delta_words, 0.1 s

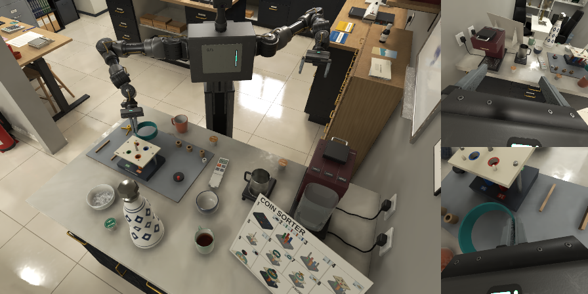R -458 1002 1023, 14 70 -70, -98 0 -19, 5. L 454 728 1152, -34 36 -87, -92 8 40, 110. Base. Camera 1090, 0 74 67, 100 0 0

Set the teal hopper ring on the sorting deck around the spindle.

R up 59 near 5 cw 1 close 5 L right 0 B500500500
